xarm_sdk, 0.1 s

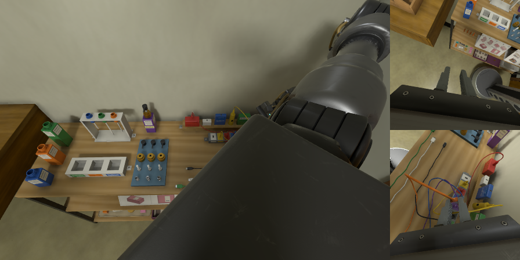R 241 -611 172, 43 41 -80, 90 -19 39, 16. L 454 534 357, 40 -30 -87, -60 -80 0, 25. Base. Head -48 53. Camera 100 -55 813, 40 -45 -80, -74 -67 0
right.set_servo_cartesian([241.2, -610.6, 172.0, 154.1, -26.8, 90.3])
right.set_gripper_position(123)
left.set_servo_cartesian([454.0, 533.9, 357.4, 179.8, -29.9, -37.1])
left.set_gripper_position(191)
base.move(0.0, 0.0, 0.0)
head.move(-47.9, 53.1)

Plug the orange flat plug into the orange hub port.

right.set_servo_cartesian([215.1, -661.1, 161.4, 168.9, -30.9, 63.5])
right.set_gripper_position(4)
left.set_servo_cartesian([454.0, 534.0, 357.4, 179.8, -29.9, -37.1])
base.move(0.1, 0.0, 0.0)
